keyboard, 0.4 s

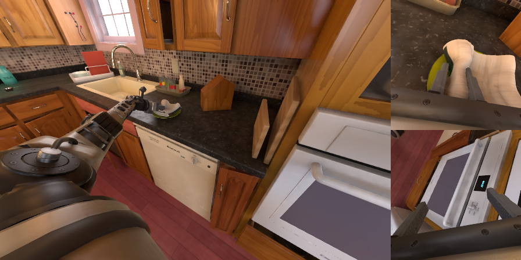R 590 91 -178, -27 71 65, -18 -71 68, 110. L -221 373 758, 47 47 75, 86 -7 -50, 28. Head 39 36. Camera 1320, 0 59 81, 100 0 0

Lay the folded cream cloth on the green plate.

L> a2 r9 s2 z28
